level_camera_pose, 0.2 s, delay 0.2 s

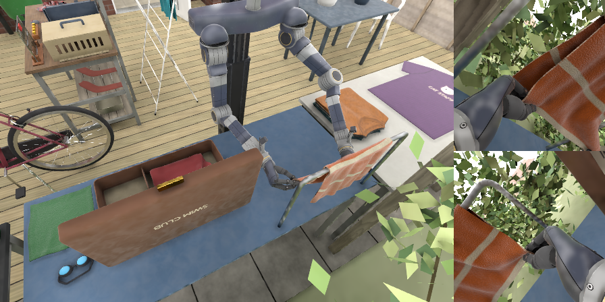R 290 821 490, 95 7 -30, -31 7 -95, 0, tips 15 42 125, 21 52 126, 4 50 125, -12 47 122, -28 49 110. L 524 856 548, -68 0 -74, -74 0 68, 0, tips 15 -37 125, 22 -49 125, 4 -46 125, -13 -47 122, -28 -49 109. Base. Camera 1806, 2 79 61, 100 -2 0
R573705372595507470469507405000t500500500i500500500m500500500r500500500l500500500 L631714387432500426426500568000t500500500i500500500m500500500r500500500l500500500 B500500500

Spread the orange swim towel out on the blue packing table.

R574706373596506473473507404000t506542474i497473486m501489494 L631712391437502423423497563000t506457475i496525486m502511493
